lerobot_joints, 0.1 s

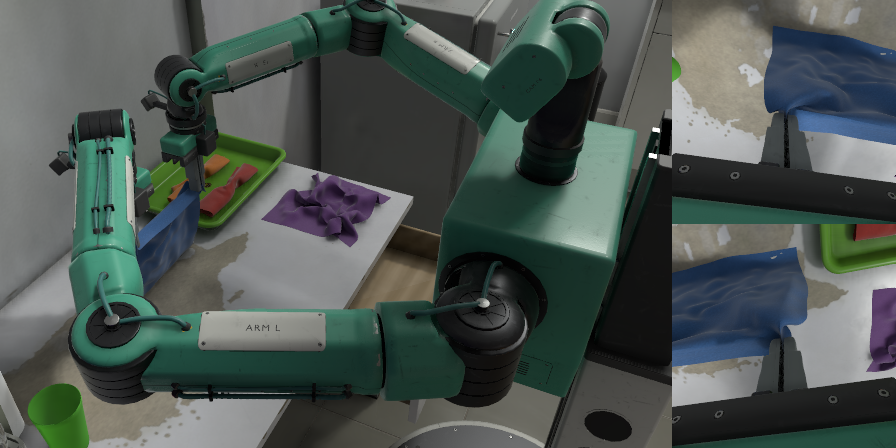R joints 107 17 -105 77 -71 85 -122, 664 -46 968, -1 0 -100, -1 -100 0, 2. L joints 92 29 -80 82 90 -101 53, 667 149 969, 0 0 -100, 0 -100 0, 2. Torso joints 538. Base. Camera 14 796 1692, 31 -72 -62, -91 -40 1
{"right_j1.pos": 107.1, "right_j2.pos": 16.6, "right_j3.pos": -104.8, "right_j4.pos": 76.5, "right_j5.pos": -71.5, "right_j6.pos": 84.9, "right_j7.pos": -122.4, "right_grip.pos": 2, "left_j1.pos": 91.6, "left_j2.pos": 29.1, "left_j3.pos": -80.0, "left_j4.pos": 82.4, "left_j5.pos": 89.7, "left_j6.pos": -100.9, "left_j7.pos": 53.1, "left_grip.pos": 2, "t1.pos": 537.6, "forward.pos": 0.0, "left.pos": 0.0, "turn_left.pos": 0.0}

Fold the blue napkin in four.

{"right_j1.pos": 108.5, "right_j2.pos": 15.9, "right_j3.pos": -103.6, "right_j4.pos": 74.1, "right_j5.pos": -70.4, "right_j6.pos": 87.5, "right_j7.pos": -123.8, "right_grip.pos": 3, "left_j1.pos": 93.7, "left_j2.pos": 28.0, "left_j3.pos": -79.3, "left_j4.pos": 80.0, "left_j5.pos": 90.8, "left_j6.pos": -102.9, "left_j7.pos": 52.2, "left_grip.pos": 3, "t1.pos": 537.4, "forward.pos": 0.2, "left.pos": 0.0, "turn_left.pos": 0.0}
